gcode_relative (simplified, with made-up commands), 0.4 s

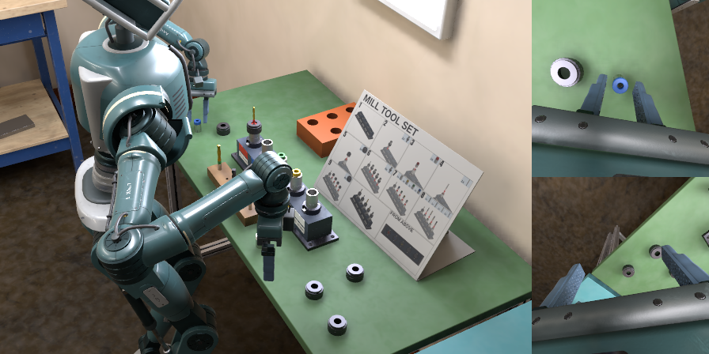R 261 -450 1030, 0 0 -100, 29 96 -1, 110. L 209 338 865, -9 -28 -96, -95 31 0, 38. Base. Camera 35 -1441 2014, 17 77 -61, 98 -21 0

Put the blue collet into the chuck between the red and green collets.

T2 G91 G1 X0.1 Y0.0 Z-0.3 A0.0 B0.0 C0.0 S9.8
